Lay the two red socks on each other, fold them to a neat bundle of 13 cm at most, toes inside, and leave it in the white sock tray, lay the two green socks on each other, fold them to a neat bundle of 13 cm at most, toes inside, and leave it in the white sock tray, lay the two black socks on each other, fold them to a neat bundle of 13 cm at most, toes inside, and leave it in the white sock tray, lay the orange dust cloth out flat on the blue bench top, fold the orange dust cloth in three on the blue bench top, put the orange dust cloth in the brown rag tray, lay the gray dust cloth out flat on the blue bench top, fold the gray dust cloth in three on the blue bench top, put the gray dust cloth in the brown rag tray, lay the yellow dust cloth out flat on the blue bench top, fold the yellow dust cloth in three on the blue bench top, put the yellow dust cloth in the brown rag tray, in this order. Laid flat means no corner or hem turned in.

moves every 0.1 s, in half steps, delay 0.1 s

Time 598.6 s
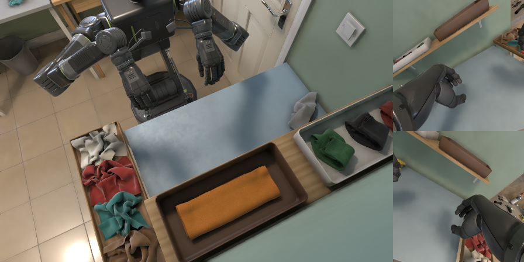C567 R456681361521597491540483410028t515525624i521568625m504568625r488569621l473571609e367677382 L504682383494597478455517588033t515477625i521429625m504429625r488428621l473427609e535698447

L596532502502498496500l500497500e567496574
L604536501502498498500e553514564
L602536501500498498500e539526552
L597538500500496496500e531530546
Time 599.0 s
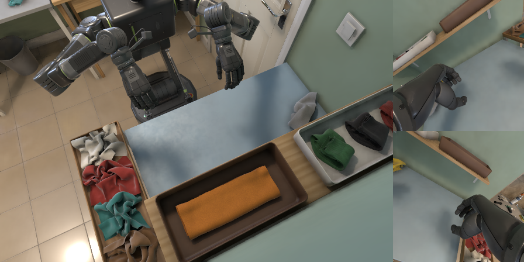C567 R456681361521597491540483410028t515525624i521568625m504568625r488569621l473571609e367677381 L522688383496598479455517588042t515482624i521425625m504424625r488424621l472422609e547697460

L593536500
L591538500502498496500
L589538499502498496500
L587538499502496496500
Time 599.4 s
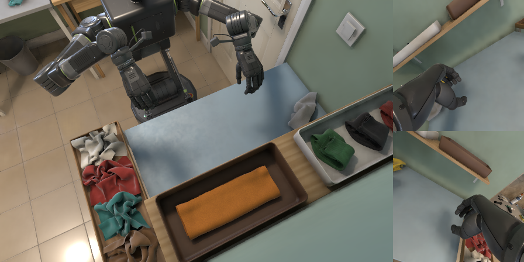C567 R456681361521597491540483410028t515525624i521568625m504568625r488569621l473571609e367677381 L541696382499598481454517587042t515482624i521425625m504424625r488424621l472422609e552703469

L583538499500496496500
L579538496500498496500
L575538496500498496500
L571538496500498496500
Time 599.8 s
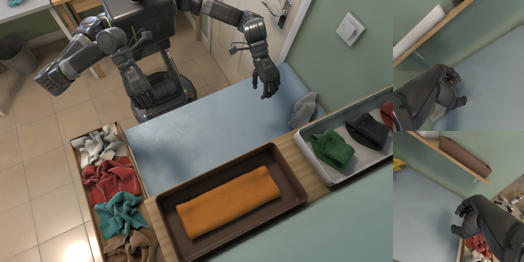C567 R456681361521597491540483410028t515525624i521568625m504568625r488569621l473571609e367677381 L560705381502598482453517586042t515482624i521425625m504424625r488424621l472422609e555707475

L567538495500496496500
L563538495
L559538494502498498500
L557538494502498498500
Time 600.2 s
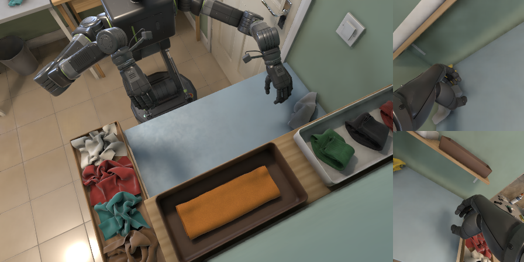C567 R456681361521597491540483410028t515525624i521568625m504568625r488569621l473571609e367677381 L571712380504598482451517586042t515482624i521425625m504424625r488424621l472422609e556709477

L555538494502498496500
L553538492
L551538491500498498500
L551540493502496498500
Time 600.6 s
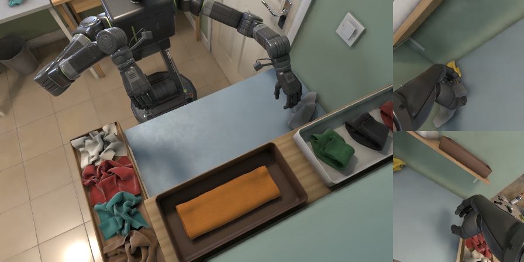C567 R456681361521597491540483410028t515525624i521568625m504568625r488569621l473571609e367677381 L583720378505599484451516586042t515482624i521425625m504424625r488424621l472422609e555711477

L549540493
L547540493502498498500
L543540493502498498500
L541540492
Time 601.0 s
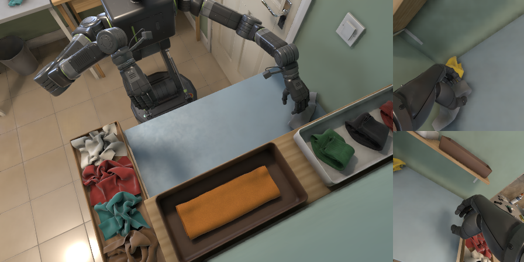C567 R456681361521597491540483410028t515525624i521568625m504568625r488569621l473571609e367677381 L593729377506599486449515585042t515482624i521425625m504424625r488424621l472422609e554712474

L539538492502496498500
L533536491
L527532491502498498500
L519524494
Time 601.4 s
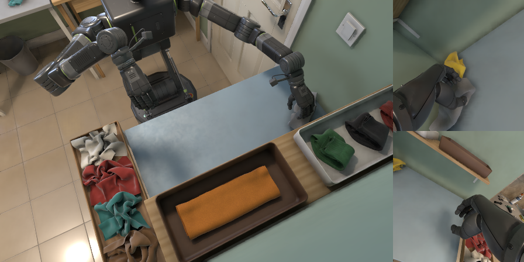C567 R456681361521597491540483410028t515525624i521568625m504568625r488569621l473571609e367677381 L601738375506599488448514584042t515482624i521425625m504424625r488424621l472422609e551712469

L512516497500498498500
L504506498
L500502500
hold
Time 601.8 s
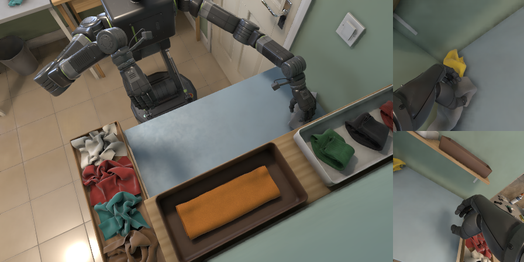C567 R456681361521597491540483410028t515525624i521568625m504568625r488569621l473571609e367677381 L603741374507599488447514584042t515482624i521425625m504424625r488424621l472422609e550712467

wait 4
L498496502
L496494500
hold
hold
hold
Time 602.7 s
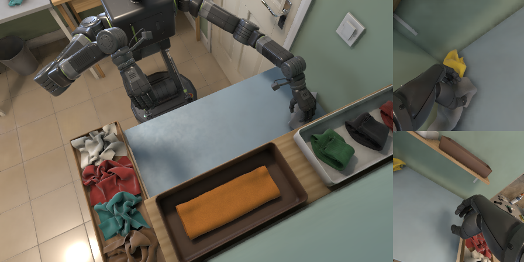C567 R456681361521597491540483410028t515525624i521568625m504568625r488569621l473571609e367677381 L603740374507599488447514584042t515482624i521425625m504424625r488424621l472422609e550712467

L498506502
L498514500
L498522498
L498526496
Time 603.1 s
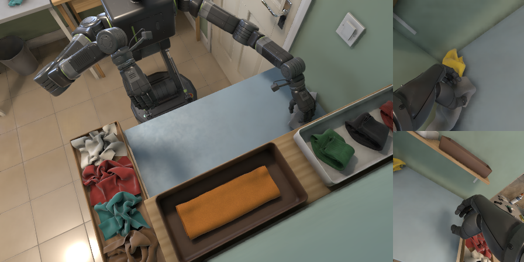C567 R456681361521597491540483410028t515525624i521568625m504568625r488569621l473571609e367677381 L603742373507599488447514584042t515482624i521425625m504424625r488424621l472422609e550712467

L498528498
L498526500
L498522500
L496520500
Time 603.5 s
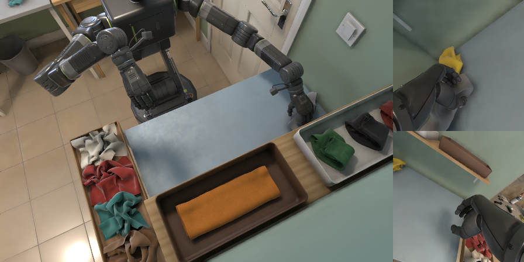C567 R456681361521597491540483410028t515525624i521568625m504568625r488569621l473571609e367677381 L603748373507599488447514584042t515482624i521425625m504424625r488424621l472422609e549714466

L496518500502500500500
L498516502
L500514502
L498512502
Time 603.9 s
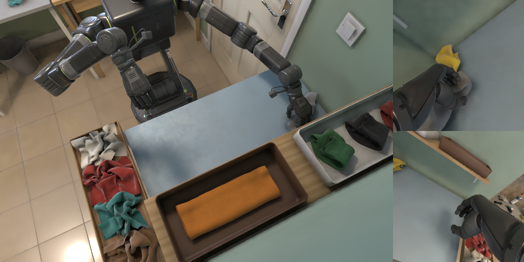C567 R456681361521597491540483410028t515525624i521568625m504568625r488569621l473571609e367677381 L603752372507599489447513584042t515482624i521425625m504425625r488424621l472422609e548716465

L498508502502500502500
L498506502
Lr499500501
hold
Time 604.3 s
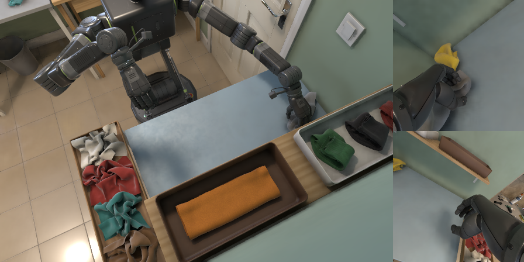C567 R456681361521597491540483410028t515525624i521568625m504568625r488569621l473571609e367677381 L603753372506599490447512584042t515482624i521425625m504424625r488424621l472422609e548716465

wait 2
Lt500495500i500505500m500505500r500506500l500506500
hold
Lt500495500r500506500
Lt500495500i500505500m500505500r500506499l500505500
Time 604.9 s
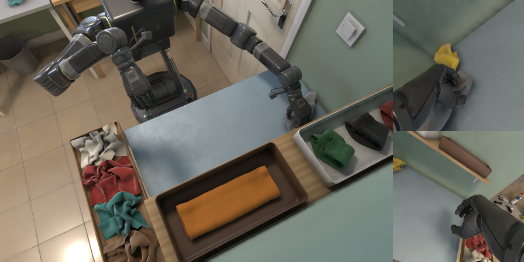C567 R456681361521597491540483410028t515525624i521568625m504568625r488569621l473571609e367677381 L603753372506599489447512584033t515477624i521429625m504429625r487429622l472428609e548716465

Lt500496500r500506499l500505500
Lt500496500i500505500m500504500r500506500l500505500
Lt500495500i500505500m500504500r500505500l500505500
Lt500495500i500505500m500504500r500505500l500505500
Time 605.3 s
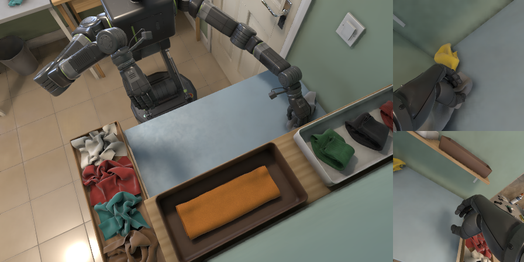C567 R456681361521597491540483410028t515525624i521568625m504568625r488569621l473571609e367677381 L603753372506599489447512584025t515473625i521434625m504433625r487433622l472433609e548716465

Lt500495500i500505500m500504500r500506500l500505500
Lt500495500i500505500m500504501r500506500l500505500
Lt500495500i500505500m500504501r500506500l500505500
Lt500494500i500505500m500505500r501507499l500505500
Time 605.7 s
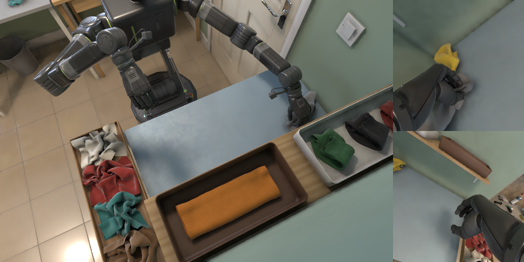C567 R456681361521597491540483410028t515525624i521568625m504568625r488569621l473571609e367677381 L603753372506599489447512584015t515468625i521439626m504437625r487439622l472439609e548716464

Lt500494500i500506500m500506500r501507499l500505500
Lt499493500i500506500m500506500r500507499l501505500
Lt499492499i500508499m500506500r500506500l500505500
Lt499496498i500509498m500506499r500506500l500505500
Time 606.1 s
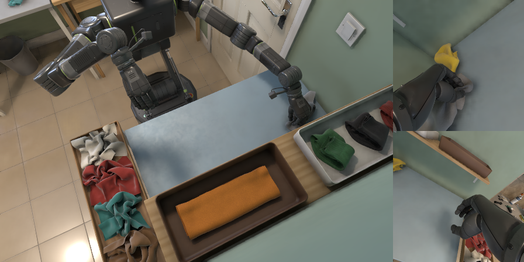C567 R456681361521597491540483410028t515525624i521568625m504568625r488569621l473571609e367677381 L603753372506599489447512584008t516466626i521443627m503442626r487444622l472445609e548716464

Lt499496498i500510498m501507499r501507499l500505500
Li500504499m501507499r501507499l500504500
Lm501507499
Li499502499m500507499
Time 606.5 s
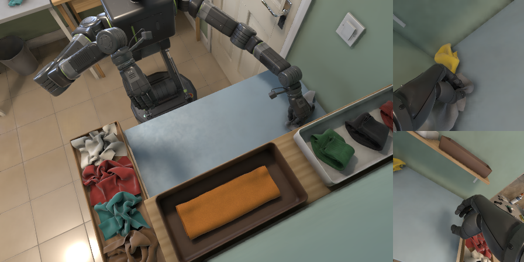C567 R456681361521597491540483410028t515525624i521568625m504568625r488569621l473571609e367677381 L603753372506599489447512584007t516468626i522446627m504447627r487450623l472450609e548716464

Lt500487497i499508498m500503498
Lt501476492i498514495m500506496r500503499
Lt502465486i498520492m501508495
Lt503464484i498520491m501510495
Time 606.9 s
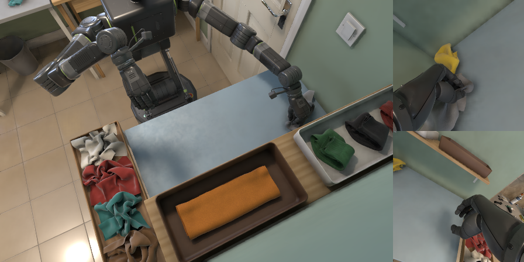C567 R456681361521597491540483410028t515525624i521568625m504568625r488569621l473571609e367677381 L603753372506599490447512584004t516467626i521447626m503448626r487451623l472451609e548715464

hold
Li499520491
L497504506
hold
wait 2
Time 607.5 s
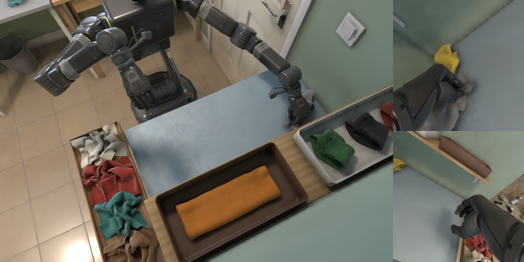C567 R456681361521597491540483410028t515525624i521568625m504568625r488569621l473571609e367677381 L603753372506599490448512584002t515465625i519447626m503449626r487451623l472451609e548716465

hold
L497504506
hold
hold
L499504506
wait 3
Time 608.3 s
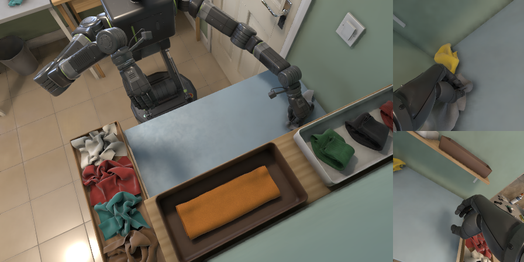C567 R456681361521597491540483410028t515525624i521568625m504568625r488569621l473571609e367677381 L603753373506599489448512584002t515465625i519447626m503449626r487451623l472451609e548716465

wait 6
L499502506
L497498506500500500500
L497492506
L497484506
L497478506
L496476504
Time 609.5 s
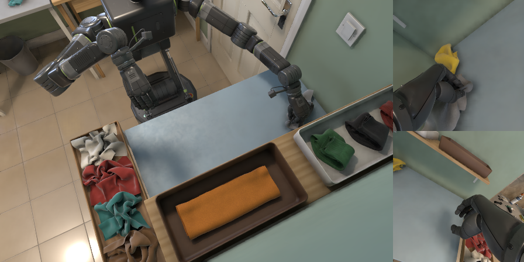C567 R456681361521597491540483410028t515525624i521568625m504568625r488569621l473571609e367677381 L603752373506599490448512584002t515465625i519447626m503449626r487452622l472451609e548716466

L494474503498500500500
L492472503
L494472503498500498500
L492472503
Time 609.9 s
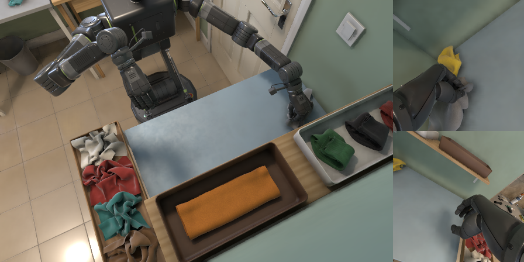C567 R456681361521597491540483410028t515525624i521568625m504568625r488569621l473571609e367677381 L602748374507599489448513584002t515465625i519447626m503449626r487452622l472451609e549715467

L491472505498500500500
L487468505498500500500
L486466502496500498500
L483466504
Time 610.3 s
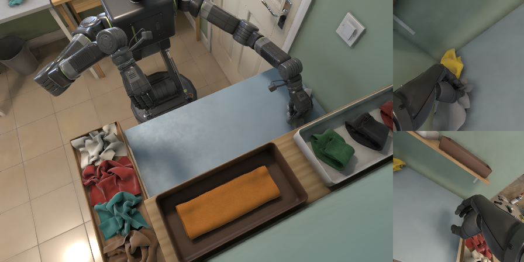C567 R456681361521597491540483410028t515525624i521568625m504568625r488569621l473571609e367677381 L601742374507599488448514584002t515465625i519447626m503449626r487452622l472451609e551715469

L485468504498502498500i500521491
L485470504498502500500
L486474502498502500500
L490480503e503490506
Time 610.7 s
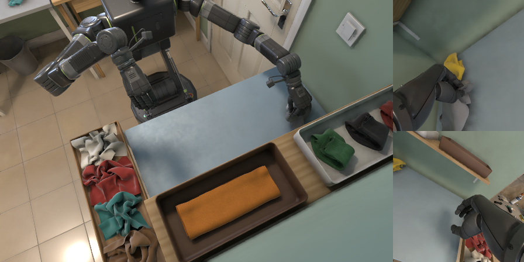C567 R456681361521597491540483410028t515525624i521568625m504568625r488569621l473571609e367677381 L598736374509599486449516584002t515465625i520446626m503449626r487453622l472451609e552714471

L494488503
hold
hold
hold
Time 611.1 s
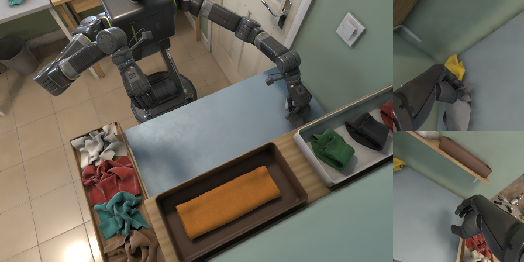C567 R456681361521597491540483410028t515525624i521568625m504568625r488569621l473571609e367677381 L597734375509599486449517584002t515465625i520447626m503449626r487453622l472451609e553713472

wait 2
R496498502 L494482503
R494500499 L489468507498502500500
R492500497 L483450510
R490502497502500498500 L479444512498504498500
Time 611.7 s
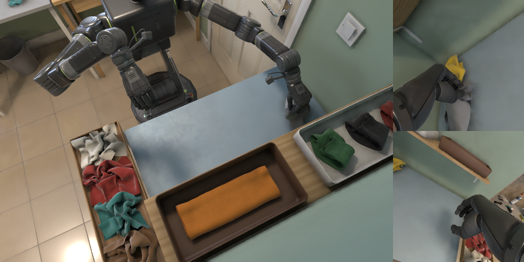C567 R456681361521597491540483410028t515525624i521568625m504568625r488569621l473571609e366677381 L596730375508598485450517585002t515465625i520447626m503449626r487453622l472451609e553712473

R490502497 L475438511
R488504497504500498500 L475438511500504500500
R490502497 L473438511500504500500
R490502497502500498500 L473438511498504500500
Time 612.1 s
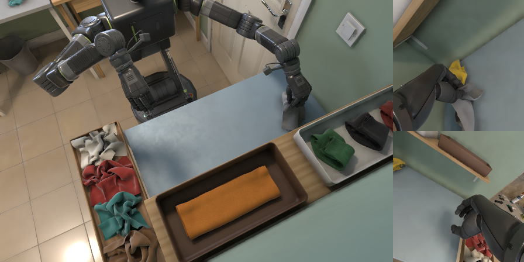C567 R455682360522597492540484410028t515525624i521568625m504568625r488569621l473571609e365678382 L592720377509598484452518586002t515465625i520446626m503449626r487453622l472451609e554709474

R492502497502500498500 L471438511
R492504497502500498500 L471440511498502500500
R492504497504500498500 L469440509498504498500
R492504497504500496500 L469442509
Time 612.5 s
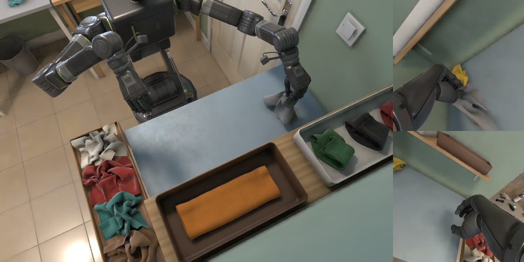C567 R453683359523597494540485410028t515525624i521568625m504568625r488569621l473571609e363679382 L586707379509598482454520586002t516465625i520446627m503449626r487453622l472451609e555704474

R492504497 L467442509500504500500
R492504497502502496500 L467442509498504500500
R492504499 L465442508498504500500
R494504499504502496500 L463442508498504498500
